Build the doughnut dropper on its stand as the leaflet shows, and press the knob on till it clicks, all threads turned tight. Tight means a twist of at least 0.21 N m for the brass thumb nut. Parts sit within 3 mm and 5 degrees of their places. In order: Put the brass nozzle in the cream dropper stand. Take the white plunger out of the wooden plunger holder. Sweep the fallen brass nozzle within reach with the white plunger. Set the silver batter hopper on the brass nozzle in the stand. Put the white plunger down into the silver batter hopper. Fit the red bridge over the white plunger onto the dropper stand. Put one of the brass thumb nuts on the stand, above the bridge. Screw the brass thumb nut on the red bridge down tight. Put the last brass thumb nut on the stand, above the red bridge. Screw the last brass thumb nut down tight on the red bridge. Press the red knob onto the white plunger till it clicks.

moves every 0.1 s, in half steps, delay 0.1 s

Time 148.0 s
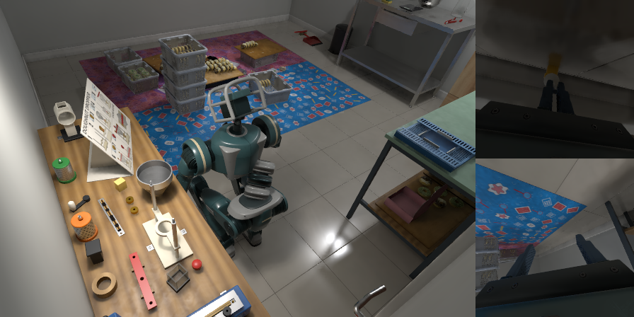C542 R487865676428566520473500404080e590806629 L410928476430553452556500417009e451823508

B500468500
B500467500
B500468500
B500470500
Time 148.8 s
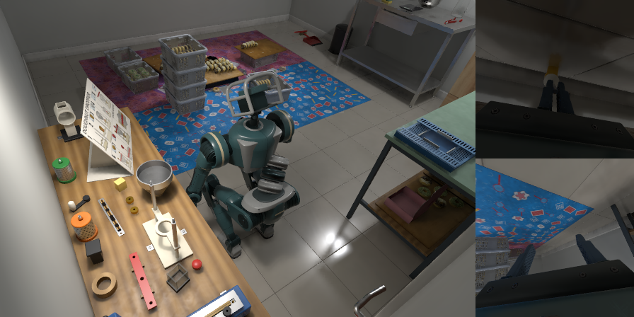C542 R507865689428566520473500404080e609806642 L430928489430553452556500417009e470823521

hold
hold
L500500500500500500500 B500498500
B500495500
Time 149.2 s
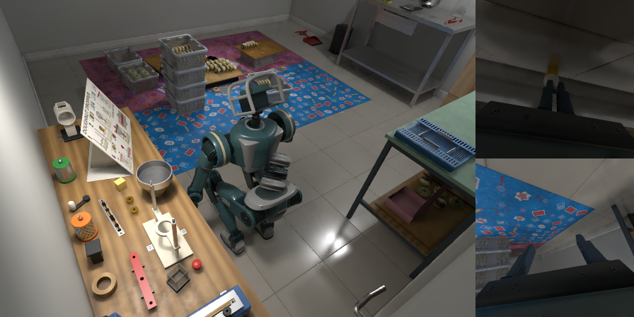C542 R507865690428566520473500404080e609806642 L430928489430554452556500417009e470823521

B500492500
B500488500
B500484500
B500480500
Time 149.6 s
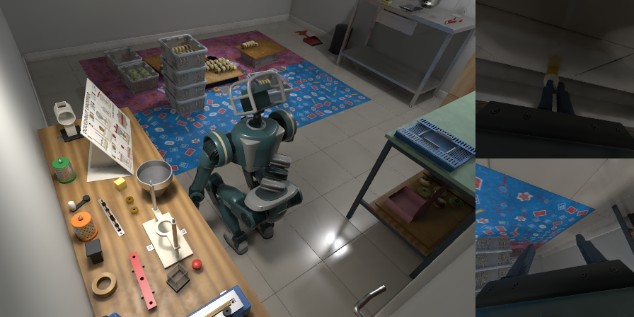C542 R511865692428566520473500404080e613806645 L433928491430553452556500417009e474823524

B500477500
B500474500
B500472500
B500468500
